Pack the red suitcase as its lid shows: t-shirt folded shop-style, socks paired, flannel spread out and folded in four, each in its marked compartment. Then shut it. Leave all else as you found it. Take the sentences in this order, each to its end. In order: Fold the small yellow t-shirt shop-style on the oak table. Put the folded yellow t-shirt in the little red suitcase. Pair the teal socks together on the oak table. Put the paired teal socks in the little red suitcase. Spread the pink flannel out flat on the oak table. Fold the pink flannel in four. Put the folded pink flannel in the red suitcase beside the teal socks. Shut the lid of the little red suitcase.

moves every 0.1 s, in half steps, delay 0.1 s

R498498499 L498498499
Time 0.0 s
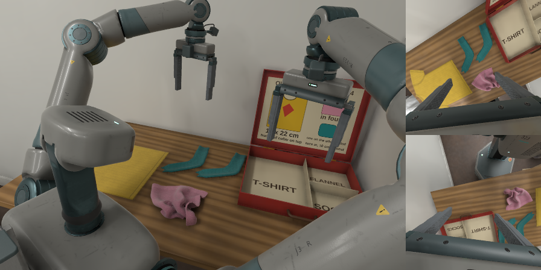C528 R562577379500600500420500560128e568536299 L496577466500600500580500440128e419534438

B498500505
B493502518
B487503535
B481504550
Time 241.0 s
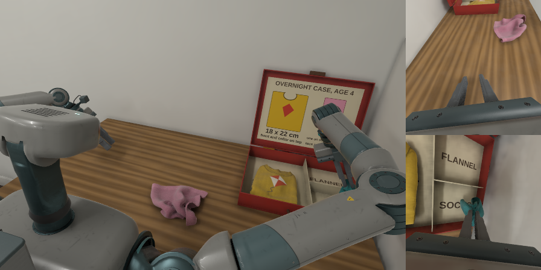C528 R633634419548587487583450477008e595581343 L413645480567575500500500400035e303599425

hold
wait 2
R501510498
R503522497
R503532497
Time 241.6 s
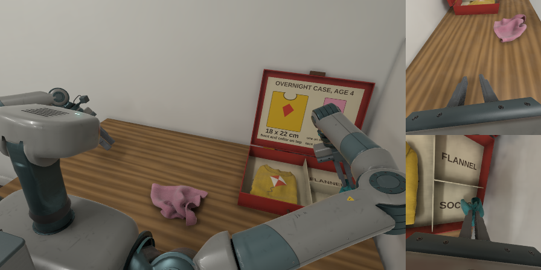C528 R633635419548587487583450477008e595582343 L413645480567575500500500400035e303599425

R501532498
R494526499
R484518502
R474512504
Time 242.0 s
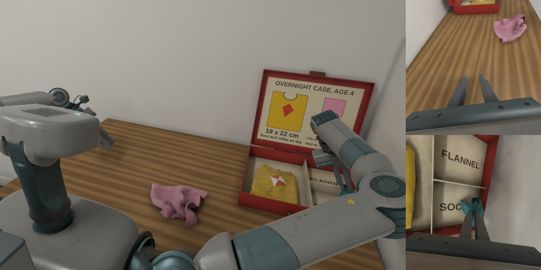C528 R632640419548587487583450477008e596584343 L413645480567575500500500400035e303599425

R470510505
R471512507
R473516507
R471518507
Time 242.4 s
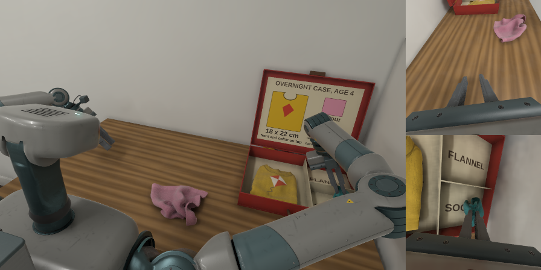C528 R628643420549586487583450477008e596585344 L413645480567575500500500400035e303599425

R472518505
R474518504
R476522504
R478524503
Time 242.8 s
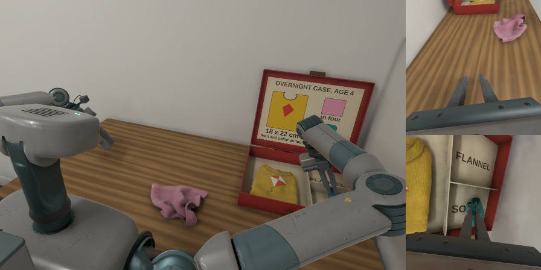C528 R624646421549586487583450477008e596585345 L413645480567575500500500400035e303599426

R480526503
R488528501
R496528499
R500530498
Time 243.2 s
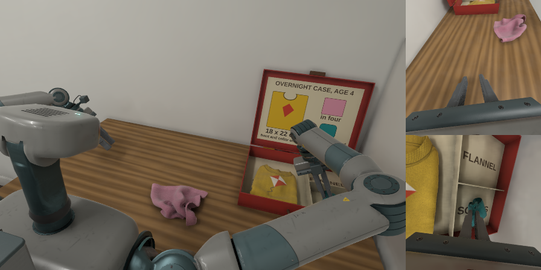C528 R620651422548586487583450477008e596587346 L413645480567575500500500400035e303599425

R503528497
R509520496
R517512494e506522501
R523508492
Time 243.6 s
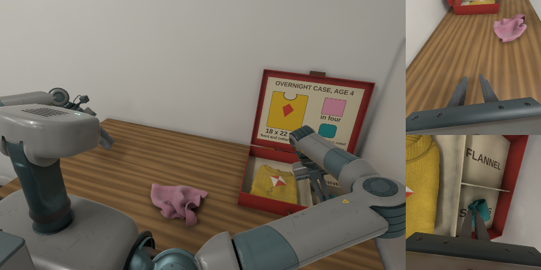C528 R621656422548587487583450477008e596589346 L413645480567575500500500400035e303599426

R525508492
R525504492
R522504490
hold
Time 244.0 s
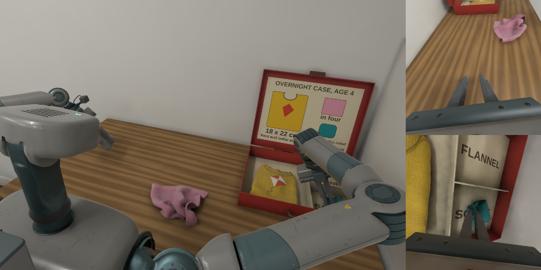C528 R625657421548587487584450477008e598592345 L413645480567575500500500400035e303599425

R507502496
hold
hold
hold
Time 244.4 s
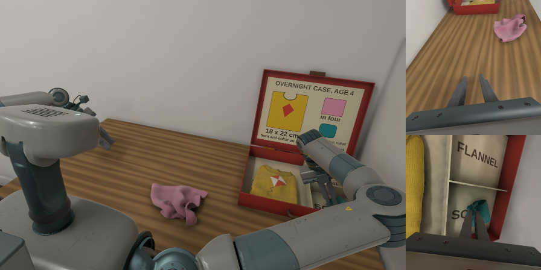C528 R627657421548587487583450477008e598592344 L413645480567575500500500400035e303599425

R507500496
R515502494
R521502493
R523502492500500502506
R519500493501500504500
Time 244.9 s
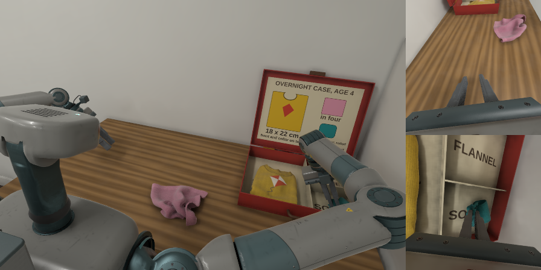C528 R629658420548587487583450477008e598593344 L413645480567575500500500400035e303599426

R513498495504500507507
R509496496505500511500
R507494496505500513507
R509494496504500516500
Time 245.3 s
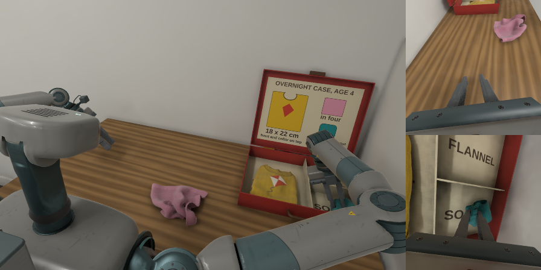C528 R632658419544589488586455476028e599594342 L413645480567575500500500400035e303599426

R509494496504500516506
R509496496504500516500
R507498496503500512500
R503498497504500507500
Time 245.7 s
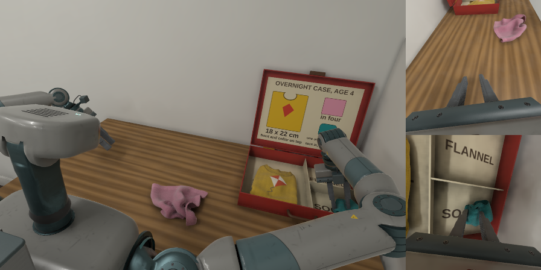C528 R634657419535593490590464475034e599594341 L413645480567575500500500400035e303599426

hold
R500496498
hold
hold
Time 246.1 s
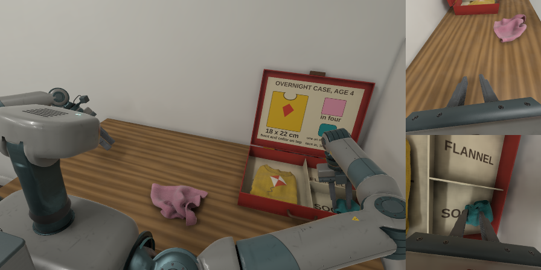C528 R634657419533594492591466475034e599595340 L413645480567575500500500400035e303599425

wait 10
R498492499
R498486499
R496482499
R496480499
R492474500
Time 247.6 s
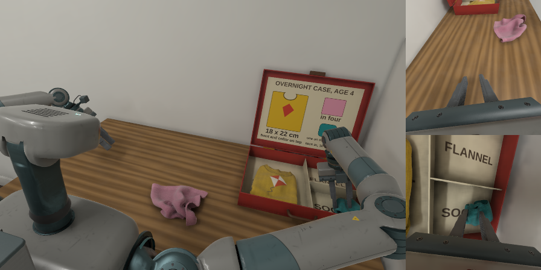C528 R634655419533594492591466475034e599594340 L413645480567575500500500400035e303599426

R490466500
R486460503
R484456504498500500513
R481454505499500504500e490476511
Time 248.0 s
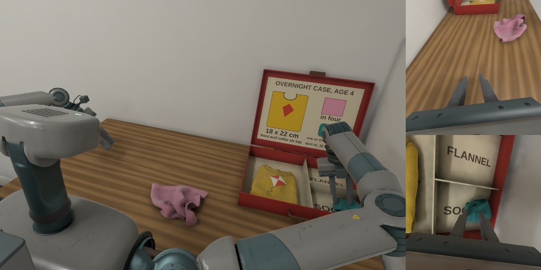C528 R632650419533594492591466475034e598592341 L413645480567575500500500400035e303599426

R478450503502500508525e490474511
R476448504502500510500
R476450504502500510500
R482466502502500508500
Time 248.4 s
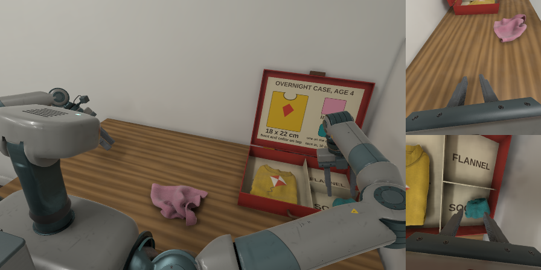C528 R628641420529595492592470475060e597588342 L413645480567575500500500400035e303599425

R490482500
hold
hold
hold
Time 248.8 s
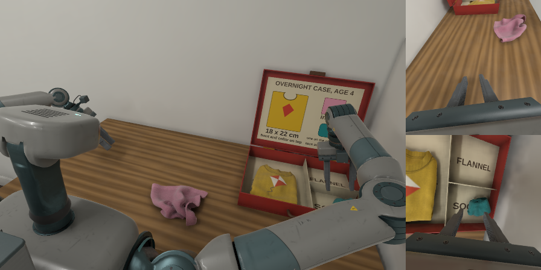C528 R627638421526596493593473474060e597587342 L413645480567575500500500400035e303599425

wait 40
R489486499500492500500 L501492494497494503500
R480474501499482502497 L503484489494488508500
R467462502497474505500 L506478484490484511500
R461458501497472505500 L506476484491482513500
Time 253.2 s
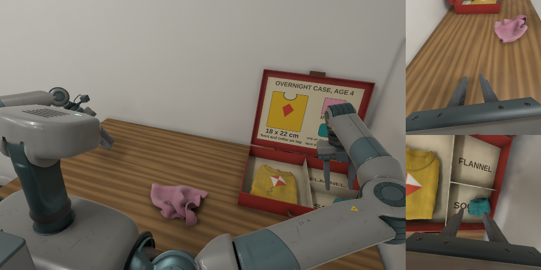C528 R625637421526596494594473478057e597586341 L413644480565576500503498400035e303598425

R457456500497472505500 L508474484491482513500
R453458501497472505500 L509472479491482513500
R447464501497472505500 L511470477491482513500
R440470500497472505497 L513468476491480513500
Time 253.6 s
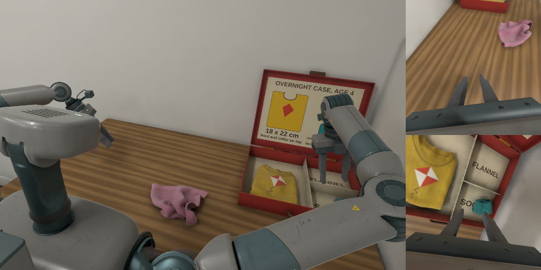C528 R618630421524597496597475495057e596584341 L415640477559581503514493401035e305592426

R435474502498472507500 L513470476491480513500e524454504
R430478501498472507500 L515470476491482513500e526452504
R426478500498472507500e493482504 L516470473491482513500
R419480499497472505500e491480506 L516472471491482513500
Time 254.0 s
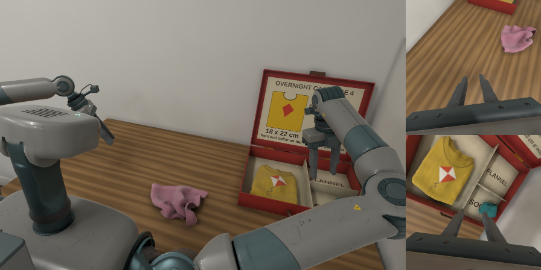C528 R608625422522598499597479512054e595582340 L417635473552585505526489404035e309585426

R416478500497472505500 L518474471491482513500
R411480499497472505497 L520478470490482511500
R409482500498472507500 L521482470490482511500
R407486498496472507500 L523482470491482513503
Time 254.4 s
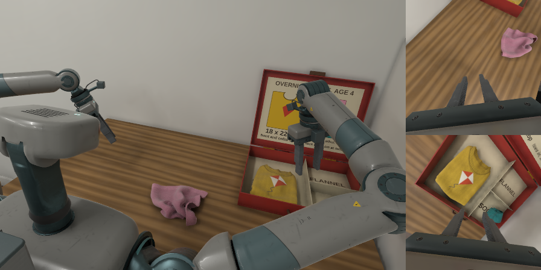C528 R591621422519598501593482531051e594578341 L421630468545589505539486409035e315575427

R404486497496472507500 L525482469491482513500
R403488497497470505500e486478520 L527482469491482513500
R403490497497472505500e484476520 L527484469491482513500
R403492497498472507497e484476520 L529484468491482513500
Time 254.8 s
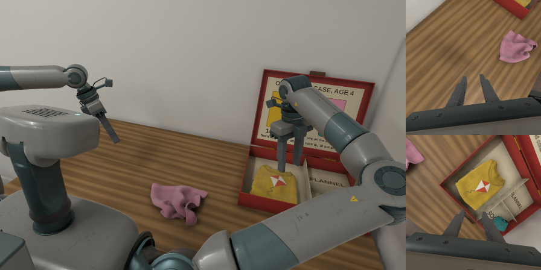C528 R577620422516599502588485546051e592576343 L425627463538592505549484414038e321569428

R404494495496472507500 L529484468490482511500
R406496496498472507496 L531484468490482511500
R408498496498472507500 L531486468491480513500
R410498495498472507500 L531488468491480513500e558454500
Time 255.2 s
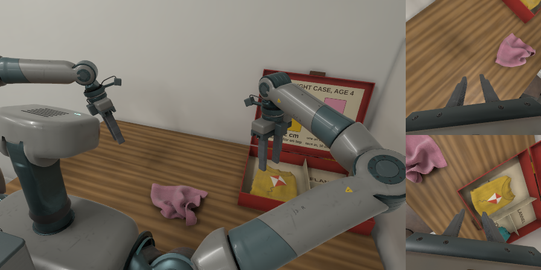C528 R558619422512599503578489562051e589572348 L431625457530595503561483422038e331560429

R412498495498472507500 L532488470493482512500e560456500
R414498494497472505497 L532490470490482511500e560460500
R416498494497472505500 L532490470490482511500
R416500494495472505500 L532490470490482511500
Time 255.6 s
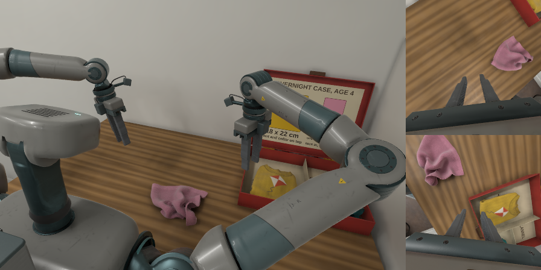C528 R545619421509600503568492573044e587569352 L436623453523597501569484430038e339554428

R420500495498472507500e479484532 L532492472491482513500
R424498494498472507500e479484530 L533494473491482513500
R430498492498472507500e480486528 L531494474494486510500
R432498492498472507497 L529496474495490505500
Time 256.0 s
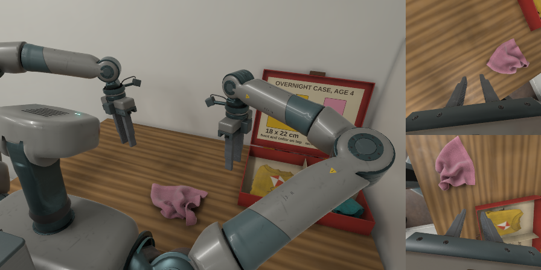C528 R531619421506600502554495584044e583566357 L442622448516599497578486439038e349548428

R436498493497472505500 L527496475
R441498494497470505500 L523496478
R447498494497472505500 L522498480500500500500
R453498495498474507500 L520498483
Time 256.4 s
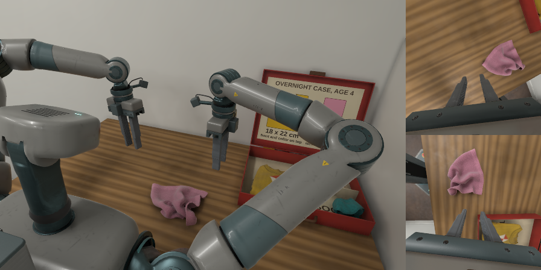C528 R520619420503600501539498592041e580564362 L447621444513599496581487443038e355545428

R470498497497482505500 L514498488
R485498498499490502500
L501498498
hold
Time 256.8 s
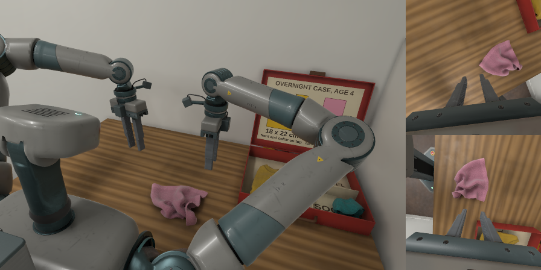C528 R514619419500600500527500596041e578565366 L450621442513599496581487443038e358544428

hold
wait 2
L496498499
hold
hold
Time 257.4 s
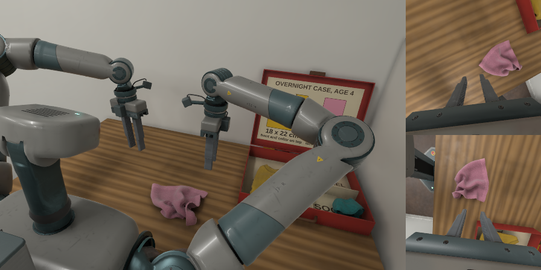C528 R514619419500600500527500596041e578565365 L450621442513599496581487443038e358544428

L498500499
hold
hold
R498508507500504500500 L507506496500514502500
R496516517500510500497 L517514496502526501500e529510518
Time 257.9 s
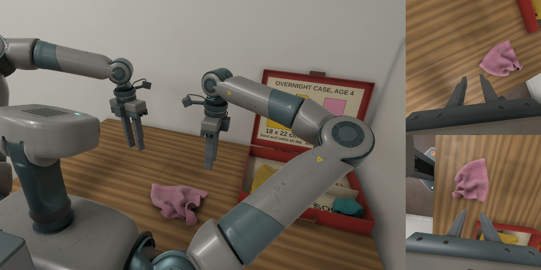C528 R514619419500600500527500596041e578565365 L450621442513599496581487442038e358544428

R495528528498512500500 L529522493503536503500e541514525
R496532532498514500500 L533528494503540503500e546516528
R494538532498514500500 L537534491503540503500e551520531
R494540532498514500500 L538538489503540503500e553524530
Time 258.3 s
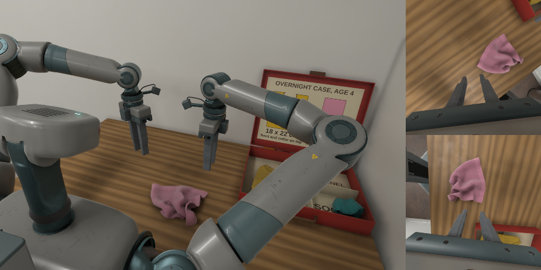C528 R513625425499600498535502594038e577566370 L455626441510599495564490424038e366547432

R492546533500512500500e491514529 L538542489503540503500e555526530
R493550531500512500500e492516527 L539544490503540503500e555528530
R492552527500514502500e494518526 L537548491503540503500e555530530
R491552523499514502500 L535550491502538501500e552532528
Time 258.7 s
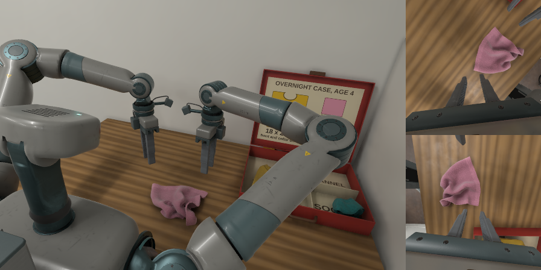C528 R512633431499600497542503590038e575569375 L462634440506600494544492411038e375551437

R491552515499514502500 L533550490500538502500
R490554509498514500500 L531550490502538501500
R491554504500514500500 L526550489503540503500
R490552502500512500500 L522550490503540503497
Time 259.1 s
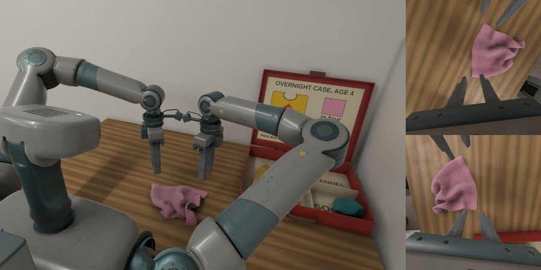C528 R511642433498600496549504587038e575572378 L468642439503600494525494403038e382555441

R494548499500510500500 L519548493503534503500
R494546499498510500500 L517544494502528501500e535528516
R496542499 L513540495502518500500e528522512
R496534499 L509534494e521518509
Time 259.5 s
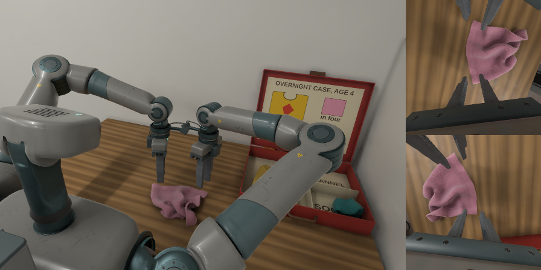C528 R510652433497600496555505583038e575576381 L472652437500600495504495400035e390562445

R496522499 L503522497500502500500
L501510498
hold
hold
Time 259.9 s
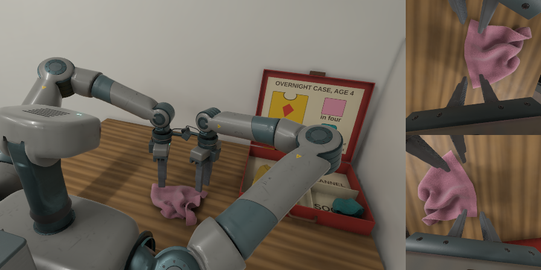C528 R510655433497600495555505583038e575578382 L473655437500600495503495400035e391563445

L498498499
R498500499 L498502499
R498518499 L498520499
R500536498e502516508 L498536499
R500538498e502516508 L498538499
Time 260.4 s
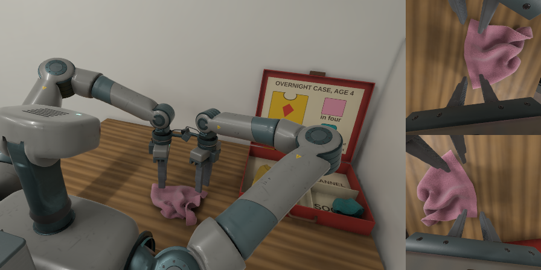C528 R510656433497600496555505583038e576578382 L472657437500600495503495400035e392563446

R500526498 L498526500
R498514499 L498514499
R498510499 L498508499
L498506499
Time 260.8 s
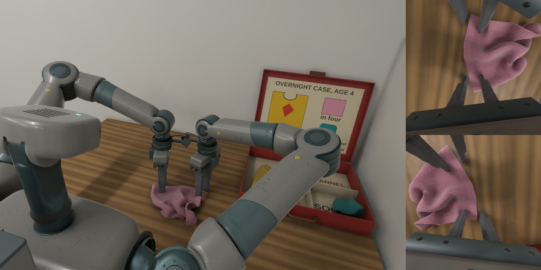C528 R510662433497600496555505583038e576580383 L472662437500600495503495400035e392566447

R498502499500500500495 L498504499500500500497
hold
R497502497500500500495 L499502496500500500496
R495502495500500500493 L499502494500500500493
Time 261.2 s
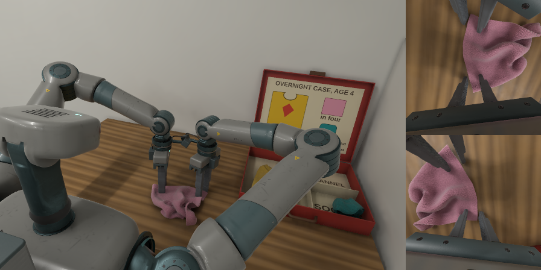C528 R510662433497600495555505583029e576581383 L472662437500600495503495400029e393567447

R495502495500500500493 L499502494498500500492
R494502493 L498502492
R497502495498500500497 L498502492498500500497
R494502493 L498502492
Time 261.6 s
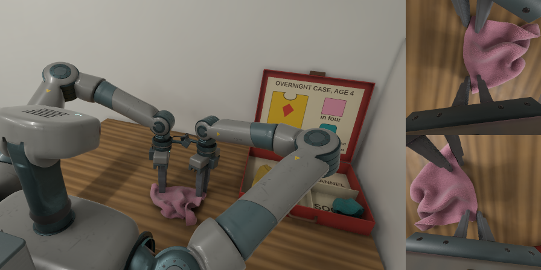C528 R509662432497600495555506583020e576581383 L473662436500600494503494400019e393567447

R494502493499500502495 L498502492498500499495
R494502493499500502500 L498502492
R496502493497500503496 L498502492496500499496
R496502493 L498502490
